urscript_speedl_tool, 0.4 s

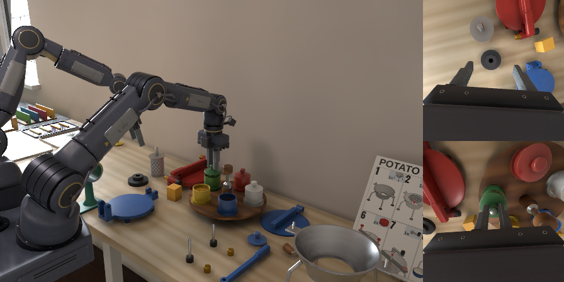R 10 558 1301, 0 100 -1, 72 0 -69, 18. L -275 505 1418, 23 97 12, 48 0 -88, 80. Base. Camera 687, 0 34 94, 100 -1 0

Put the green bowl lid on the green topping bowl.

speedl(in_tool([-0.002, 0.000, 0.031, 0.00, 0.00, 0.00]), a=5) # right
rq_move(231) # right
speedl(in_tool([0.000, 0.000, 0.000, 0.00, 0.00, 0.00]), a=5) # left
rq_move(71) # left
set_base([0.000, 0.000, 0.000])
